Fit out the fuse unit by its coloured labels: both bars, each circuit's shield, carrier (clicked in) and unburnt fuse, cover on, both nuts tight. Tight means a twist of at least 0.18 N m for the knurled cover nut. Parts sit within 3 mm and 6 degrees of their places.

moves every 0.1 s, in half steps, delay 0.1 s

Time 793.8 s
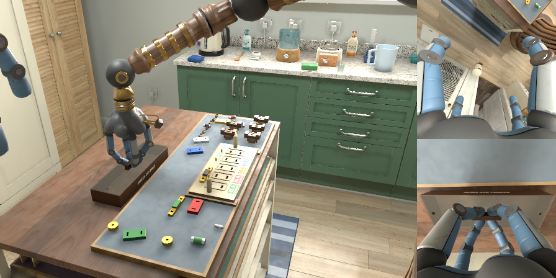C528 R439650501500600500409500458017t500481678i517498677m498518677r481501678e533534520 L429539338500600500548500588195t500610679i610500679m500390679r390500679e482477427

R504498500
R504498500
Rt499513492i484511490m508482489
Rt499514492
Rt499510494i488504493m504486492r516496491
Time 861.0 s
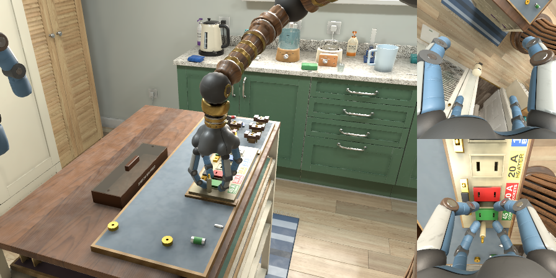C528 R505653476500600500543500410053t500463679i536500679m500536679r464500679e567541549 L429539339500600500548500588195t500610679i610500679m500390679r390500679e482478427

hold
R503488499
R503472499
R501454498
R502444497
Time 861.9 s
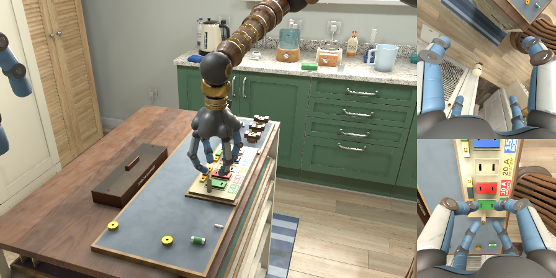C528 R506639476499600500543500410053t500463679i537500679m500536679r464500679e568534552 L429539339500600500548500588195t500610679i610500679m500390679r390500679e482478427

hold
hold
Ri501500500m500501500r499500501
R503498499t500490503i516500504m500511503r484500504
Rt500468507i549500506m500534507r450500506
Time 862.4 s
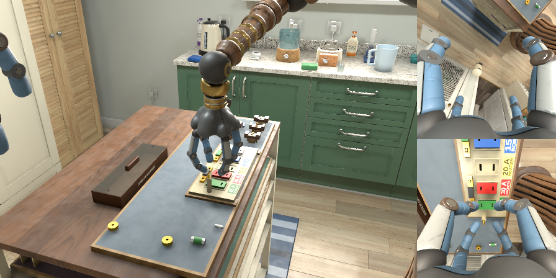C528 R505639476500600500543500410054t500463679i537500679m500536679r464500679e568534552 L429539339500600500548500588195t500610679i610500679m500390679r390500679e482478427

Rt500443504i582500495m500558504r418500495
Rt500444498i585500481m500561497r415500481
Rt500459493i556500480m500544493r444500480
Rt500479494i526500486r473500485
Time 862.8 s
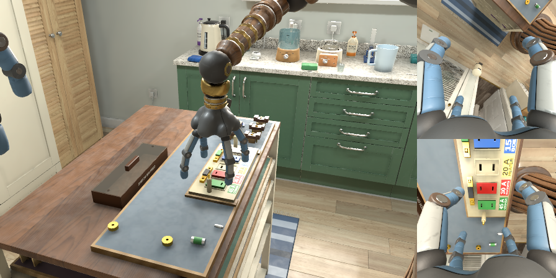C528 R505639476500600500543500410172t500404683i622500674m500596683r379500675e568534552 L429539339500600500548500588195t500610679i610500679m500390679r390500679e482478427

Ri516500488r485500489
Ri512500490r488500490
R503498502t500506500m500498500
R504494514500502500500t500516500m500491500e502488505
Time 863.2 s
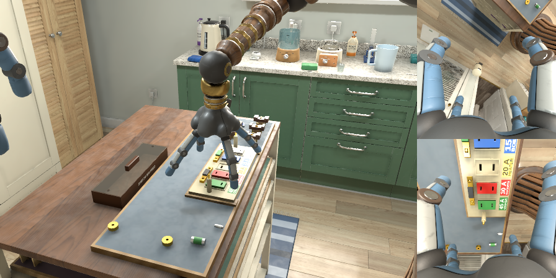C528 R505639476500600500543500410195t500390679i642500661m500609679r359500661e568534552 L429539339500600500548500588195t500610679i610500679m500390679r390500679e482478427

R505488532499506497500t500513500m500488500
R505490565499512497500t500509500m500489500
R506496595499516497500t500504500m500489500
R507498614499520497500t500504500m500489500
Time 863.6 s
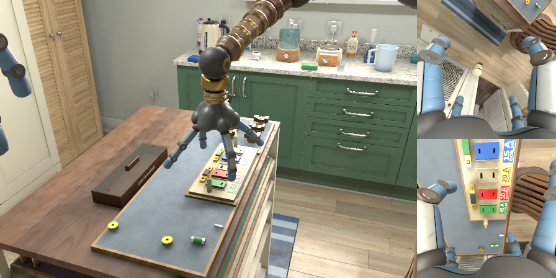C528 R506638484501600500539500408173t500405679i646500657m500598679r354500657e572531556 L429539338500600500548500588195t500610679i610500679m500390679r390500679e482478427

R506498623499522497500t500504500m500489500
R507498626500522496500t500506500m500489500e554480526
R507498626500522496500t500507500m500489500e545478521
R505498625500520496500t500508500m500489500
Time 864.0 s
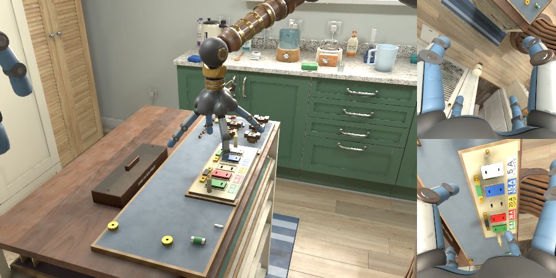C528 R507638510504600499524498403155t500411679i646500657m500585679r354500657e586527563 L429539339500600500548500588195t500610679i610500679m500390679r390500679e482478427

R506500623500520496500t500508500m500489500
R508498624502522497500t500507500m500488500
R508498624502522497500t500507500m500488500e519494506
R506498623502522497500t500508500m500488500e511492504
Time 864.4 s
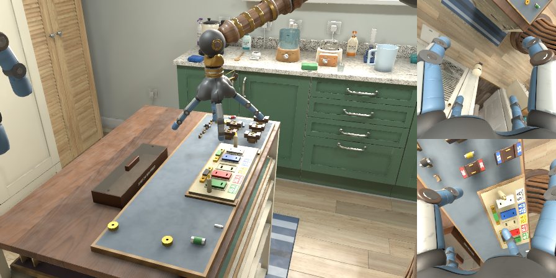C528 R509638538507600497508497400132t500420679i646500657m500572679r354500657e596525566 L429539339500600500548500588195t500610679i610500679m500390679r390500679e482478427

R505498625502522497500t500508500m500488500e502498501
R506498623503520495500t500509500m500488500e497502498
R504498622503520495500t500511500m500488500e487508495
R506506619505522496500t500512500m500487500e477514492
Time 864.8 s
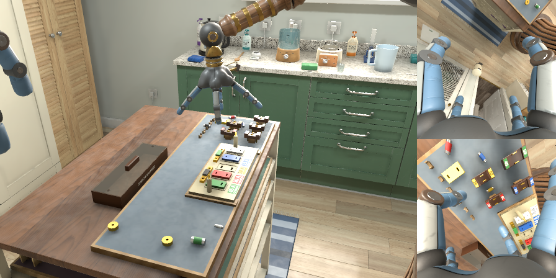C528 R510638566510599496492497400108t500430679i646500657m500558679r354500657e599524567 L429539339500600500548500588195t500610679i610500679m500390679r390500679e482477427

R506518611505520496500t500512500m500487500e467522486
R505534588504516498500t500513500m500487500e460532482
R503544559504514498500t500513500m500487500e457538478
R500544532504510498500t500513500m500487500e463536477
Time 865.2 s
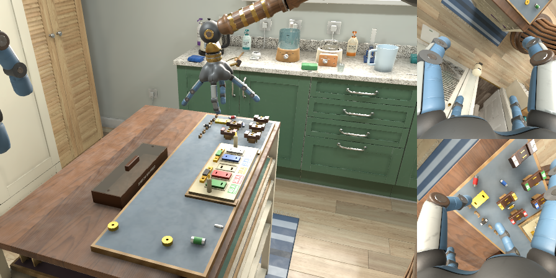C528 R511642590512599495477498403078t500445679i646500657m500543679r354500657e594528565 L429539339500600500548500588195t500610679i610500679m500390679r390500679e482477427

R500538512503508499500t500513500m500494500e467530481
R500526500504504500500t500513499m500494499
R501516498504502500500t500513499
R502508497t500507497i498500502m500486495r503500502
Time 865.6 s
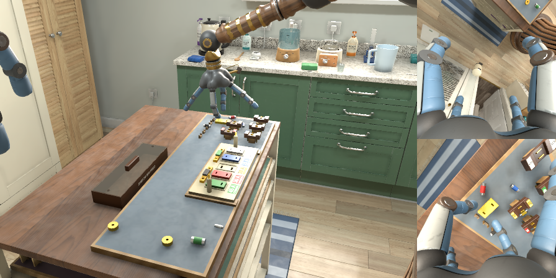C528 R511651595513599495471499404051t500462679i646500657m500532679r354500657e589534562 L429539339500600500548500588195t500610679i610500679m500390679r390500679e482477427

R502504497t500501500i500500501m500499500r500500501
Rt500501500m501500500
Rt500511496i497500503m500487493r503500502
R500498496500502500500t500500501i500500499m500503501r499500500
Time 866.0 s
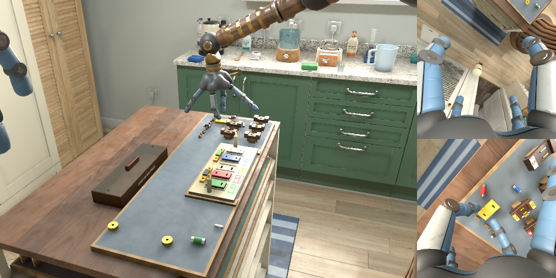C528 R512652595513599496470500404039t500468678i646500658m500527678r355500658e589535561 L429539339500600500548500588195t500610679i610500679m500390679r390500679e482477427

Rt500501500i500500499m500498500
Rt500496503i502500498m500510505
hold
hold
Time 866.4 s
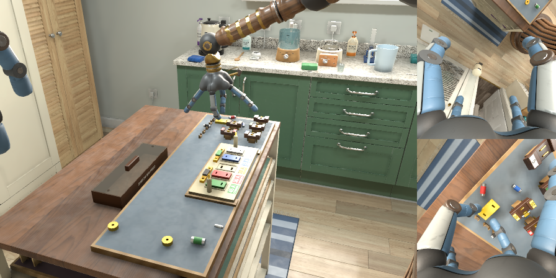C528 R511653595513599496470500405035t500471678i645500658m500525677r354500657e589535561 L429539339500600500548500588195t500610679i610500679m500390679r390500679e482477427

hold
R500496496m500501500
hold
R500494496
hold
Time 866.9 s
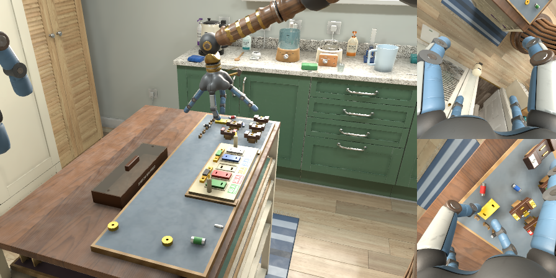C528 R511652595513599496470500405040t500470679i646500657m500530679r354500658e589535561 L429539339500600500548500588195t500610679i610500679m500390679r390500679e482477427

hold
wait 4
R500502496500498500500
R498506495
R498514495
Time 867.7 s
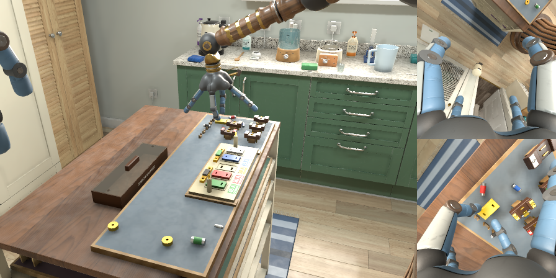C528 R511653595513599496470500404040t500470679i646500657m500530679r354500658e589535561 L429539339500600500548500588195t500610679i610500679m500390679r390500679e482477427

R502520497
R502520497
R501512498
R501504498
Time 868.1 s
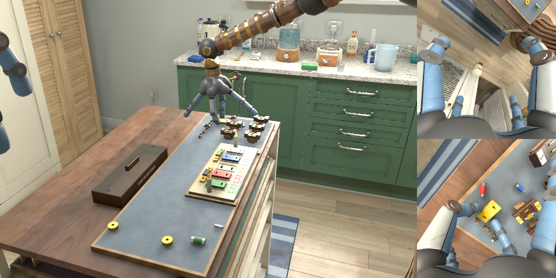C528 R511657595513599495470500404040t500470679i646500657m500530679r354500658e587538560 L429539339500600500548500588195t500610679i610500679m500390679r390500679e482477427

hold
hold
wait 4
Rt500505500m500495500
hold
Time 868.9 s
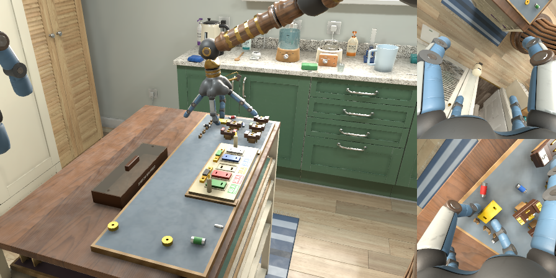C528 R511658595513599496470500404039t500471679i646500657m500529679r354500658e587539559 L429539339500600500548500588195t500610679i610500679m500390679r390500679e482477427

Rt500505500m500495500
Rt500505500m500495500
Rt500505500m500495500
Rt500505500m500495500
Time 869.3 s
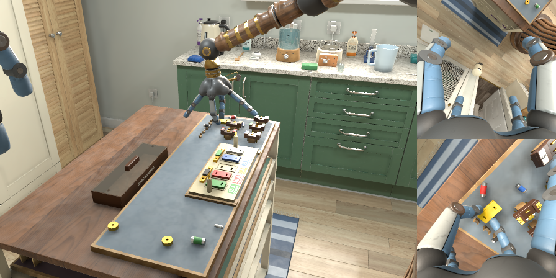C528 R511658595513599496470500404028t500477679i646500657m500524679r354500658e587539559 L429539339500600500548500588195t500610679i610500679m500390679r390500679e482477427

Rt500502499i499500501m500496498r501500501
Rt500502498i494500505m500495497r504500504
Ri493500506r506500505
Ri492500506r506500505
